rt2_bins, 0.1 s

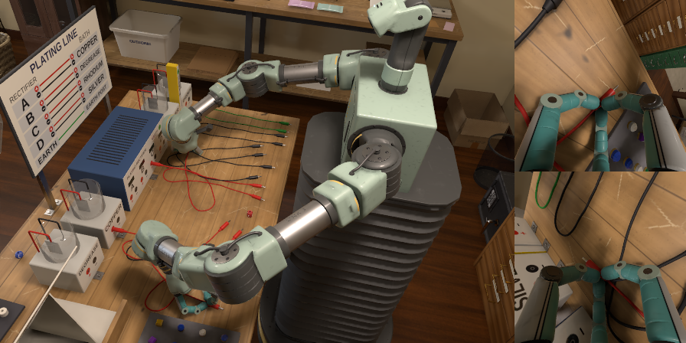R 607 -177 847, 7 -58 -81, -9 81 -58, 5, tips 0 -9 130, 11 4 133, -10 3 132. L 369 393 846, -57 9 -81, -80 14 58, 6, tips 0 11 130, 10 -4 132, -10 -4 132. Base. Camera 194 903 1829, 11 -71 -69, -98 -20 6

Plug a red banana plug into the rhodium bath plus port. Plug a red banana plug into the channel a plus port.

0 128 127 132 128 128 132 255 128 128 128 128 128 128 128 128 128 131 125 133 128 123 113 255 128 128 129 128 128 128 128 128 128 128 128 128
